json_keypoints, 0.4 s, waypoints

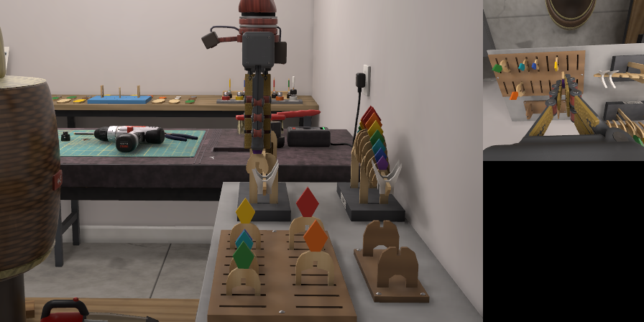R 573 -113 188, 0 -1 -100, 3 100 -1, 5. Camera 527 -1311 382, 2 98 -19, 100 -2 0
{"arm": {"points": [573.3, -112.3, 307.7, 572.8, -125.5, 187.7, 573.6, -100.7, 187.6]}}

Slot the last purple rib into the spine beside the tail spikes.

{"arm": {"points": [592.1, 53.9, 314.3, 591.8, 44.0, 194.3, 592.5, 64.0, 194.3]}}
